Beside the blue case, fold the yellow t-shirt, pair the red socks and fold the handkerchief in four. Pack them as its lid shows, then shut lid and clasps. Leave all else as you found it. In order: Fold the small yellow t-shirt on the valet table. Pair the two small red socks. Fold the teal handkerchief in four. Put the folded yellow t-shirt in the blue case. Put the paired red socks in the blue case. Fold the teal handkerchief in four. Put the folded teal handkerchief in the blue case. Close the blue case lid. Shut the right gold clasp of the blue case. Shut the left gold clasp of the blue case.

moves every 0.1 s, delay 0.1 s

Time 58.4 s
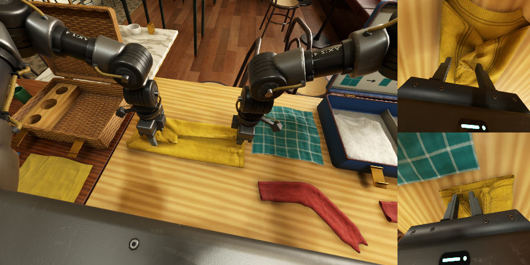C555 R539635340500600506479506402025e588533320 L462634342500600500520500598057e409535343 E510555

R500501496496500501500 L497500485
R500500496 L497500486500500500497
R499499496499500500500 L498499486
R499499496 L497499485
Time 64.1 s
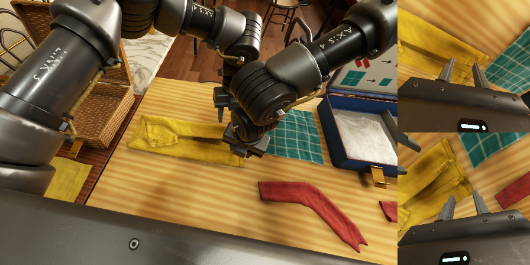C555 R534621320509598519589500455042e574516318 L528620351500600492600500505043e473524337 E510555

R498507500502484499500e495504501 L524510497499516500500
R497507500502485499500e496504502 L522509497499515500500e525515489
R498504500502491499500 L513505498500509500500e514512495
L505502499
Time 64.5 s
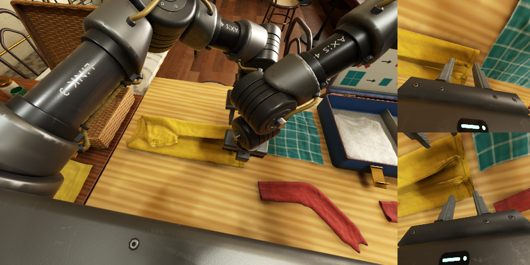C555 R533624320506597524597500477042e572518319 L537624350498600491598500482043e485528332 E510555

R500500500500499500500
hold
hold
R500506500 L501507500
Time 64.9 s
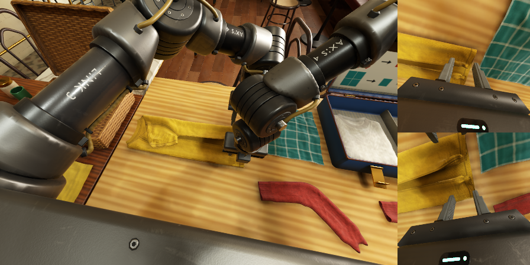C555 R533625320505597525598500480042e573519319 L539625350498600491598500480043e487530332 E510555

R500513501500501500500 L501514500
R500517502 L500518500
R500517502 L500518500e499518504
R501516501 L500517499
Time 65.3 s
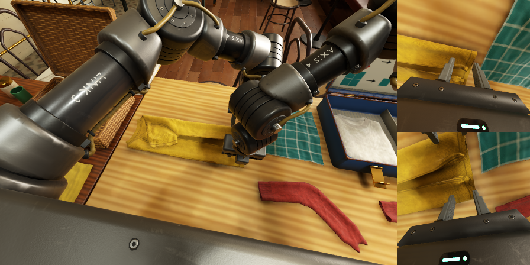C555 R533630320506597525598500479042e572525321 L539630350498600491598500480043e487535332 E510555

R500515501 L500516499
R500510501 L501510500
hold
L500500500500500499497
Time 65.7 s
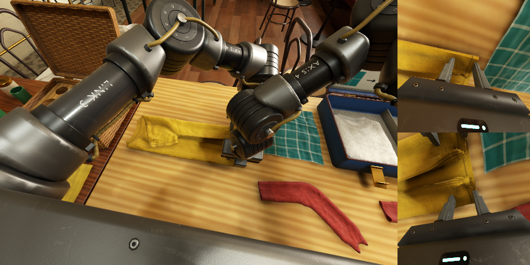C555 R533635321505597525598500479042e572529322 L539635349498600491598500480043e488539332 E510555

L499500499500500499509
L499500500500500500500
hold
hold
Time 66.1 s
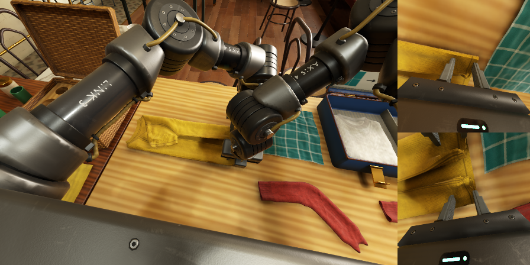C555 R533635321505597525598500479042e572529322 L539636349499600491598499480042e487539333 E510555

hold
hold
hold
R500501500 L500501499
R500502500 L500503499
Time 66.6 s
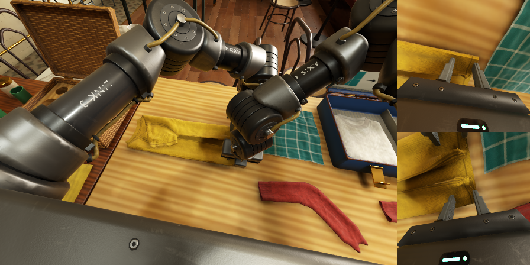C555 R533635321505597525598500479042e572529322 L539636349498600491598500480042e487539333 E510555

R500503500 L500504499
R500503501 L500503500
L500503500
R501502500 L500503500
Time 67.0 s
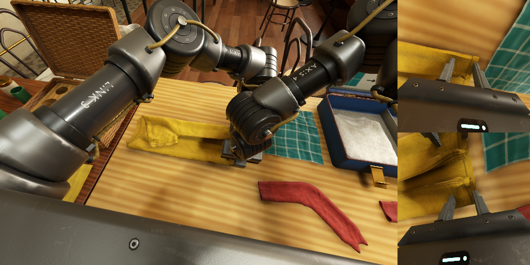C555 R533636321505597525598500479042e572530322 L539637349498600491598500480042e487540333 E510555

R501503500 L500504500
R500503501
R500503502
L500503500
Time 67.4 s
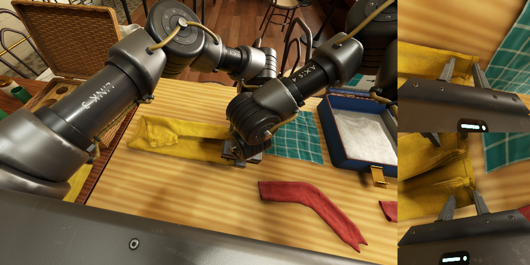C555 R533637321505597525598500479042e572531323 L539637350499600491598500480042e488541333 E510555

hold
R500503501
hold
R500502501500500500496 L500504500500500500496
L499504500
R499503501500500500492 L498503500500500500492
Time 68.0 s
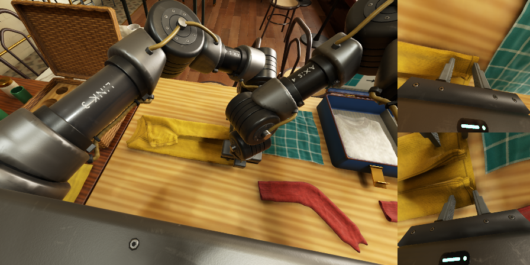C555 R533637321506597525598500479041e572531323 L539637350499600492598500480041e488541333 E510555

R498503501
R498503501500500500495 L498503501500500500495
R498503501 L497503501
R498502501500500501496 L497504501499500501496
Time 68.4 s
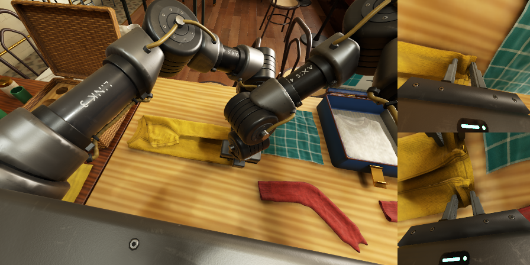C555 R532637322506597525598499480029e571531323 L538637350499600492598499480029e487541334 E510555

R497503501 L497503501
R498503501500500500495 L497503501500500500495
R497502501 L497504501500500500500
R497503501500500500495 L497504501500500500495
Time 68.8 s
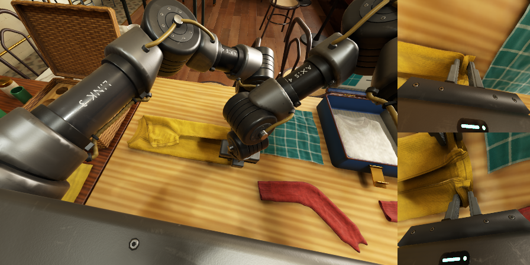C555 R531637322506596526598500480021e570531323 L537637350499600492598499480021e486540334 E510555

R497503501 L497503501
R498503501499500501495 L497503501500500501495
R497503501 L497503501
R497502501500500500496 L497504501499500500496
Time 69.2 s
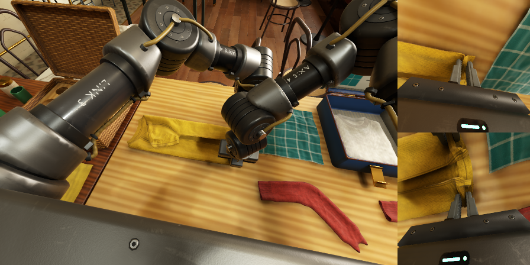C555 R531637322506597525598500480013e570531323 L537637350499600492598500480013e485540335 E510555

R497503501 L496504501
R497503502500500500495 L497503501500500500495
R497502501499500501495 L497503501500500501495
R498503501
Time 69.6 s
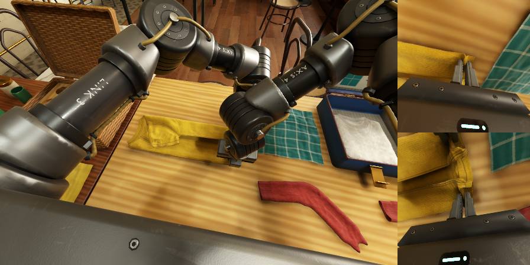C555 R530637322506597525598499480007e569531323 L536637350499600492598499480007e484540335 E510555

L498504500
hold
L498503500
hold
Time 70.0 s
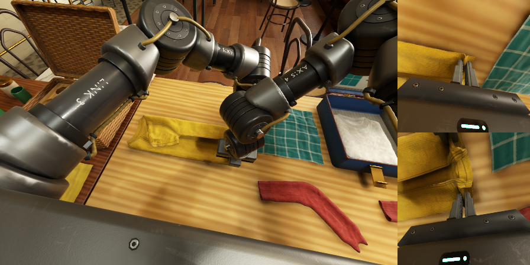C555 R530637322506597525598500480007e569531323 L536637350499600492598500480007e484540335 E510555

hold
L499504500
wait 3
R497495500502500501500 L497496500500501499500
R495487500503500502500 L495488501501501499500
R494482501502500502500 L494482501501500498500
R494480500501500502500 L494479500
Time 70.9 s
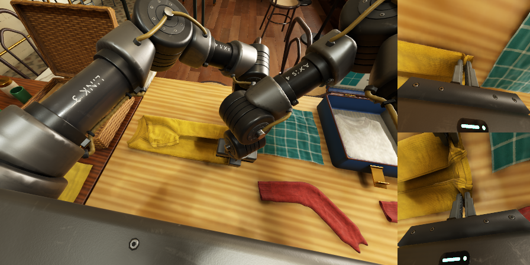C555 R529634322504596527598501480007e568529322 L534635350499600492598499479007e482538336 E510555

R493479501501500503500 L493478501499500498500
R491479502501500504500 L491477502499500498500
R489478502501500504500 L489477503499500497500
R486476502501500504500 L486476503499500496500
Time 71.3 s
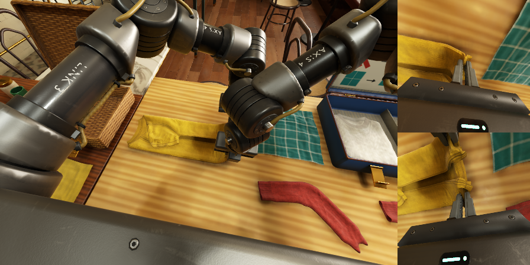C555 R526626322501596529598506480007e570523321 L531626351502600492598496479007e475531338 E510555

R483475503501500505500 L483475503499500495500
R481474504501500505500 L481474503499500495500
R478474504501500505500e498481493 L479474504499500495500
R476476505501500505500e495482493 L476476505499500495500
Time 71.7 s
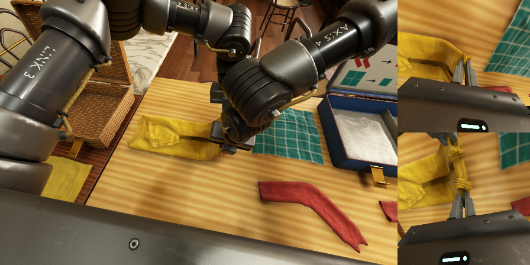C555 R519616324494595530597512480007e571515318 L525616352509599491597490480007e463524341 E510555

R474478505501500505500 L474478505498500495500
R471479505501500505500 L471479506498500495500
R469481506501500505500 L469482507499500495500
R468484507500500504500 L468484507499500496500e459490498
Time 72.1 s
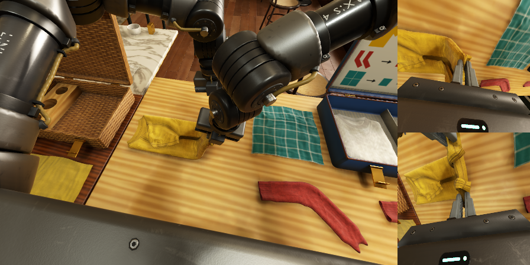C555 R508606326488594531596519480007e568509315 L514606354516598489596482480007e447519342 E510555

R466487507501500504500 L466486507499500496500e460492497
R464488507501500504500 L464488507499501496500e459494496
R463489507501500504500 L463490507499500496500e459496494
R465491507501500503500 L465491507499500496500
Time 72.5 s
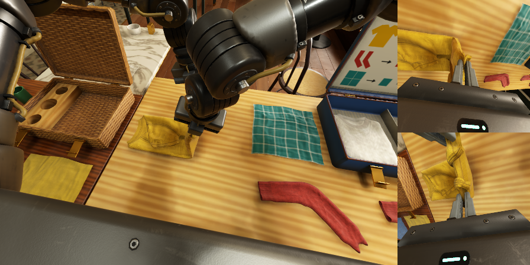C555 R495600329483593532595525480007e560507314 L500601357522597488595476480007e429516341 E510555

R478494504 L478495504
R492498502
R501500500 L501500500
R503500500500500501500
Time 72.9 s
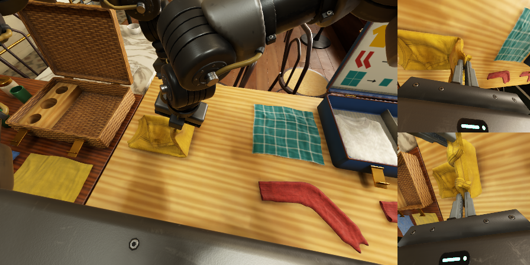C555 R485597331481592533594527480007e554507314 L491598359526596488594472480007e419515339 E510555

hold
hold
L501500500 B500500501
R501500500 B500500503
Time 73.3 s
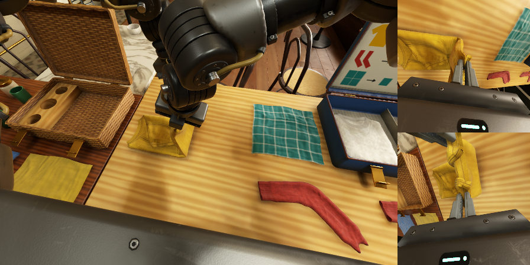C555 R485597331480592533594528480007e554507314 L491598359525596487594473480007e419515339 E510555

R503500500 L503500499 B500500505
R503500500 L503500500500501500500 B500500507
R503500500500501500500 L503500500 B500500509
R504500500500502500500 L505500500500501500500 B500500510
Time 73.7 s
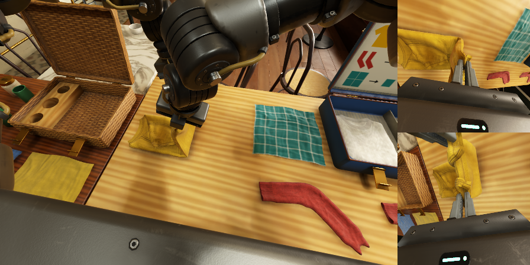C555 R486597331480592533594528480007e555507314 L492598359525596487594473480007e420515340 E510555

R506500500500502500500 L508500500500502500500 B500500512
R508500501500502500500 L510499500 B500500514
R509500501500502500500 L511499500500502500500 B500500515
R510500501500503500500 L512500500500503500500 B500500516
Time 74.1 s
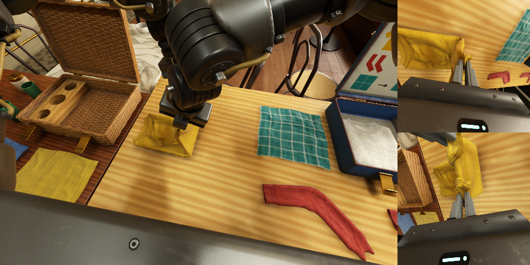C555 R488597331481592533593528478007e556507314 L495598359525596487594473478007e423515340 E510555

R511500501500503500500 L514500500500503500500 B500500518
R512500501500503500500 L515500500500503499500 B500500520
R513500501500503500500e508496499 L517500500500504499500 B500500521
R514500500500504500500 L518500500500504500500 B500500521
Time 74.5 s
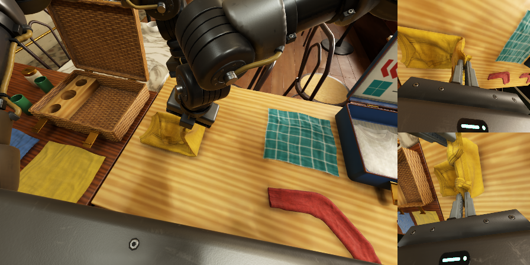C555 R493598331482592534592528474007e559507314 L500598359524596486592473474007e429515341 E510555

R516499500500504500500 L520500499500504500500 B500500522
R517500500500504500500 L521500498500504500500 B500500523
R517500500500504500500 L521500498500504500500 B500500523
R517500499500505500500 L521500498500505500500 B500500524
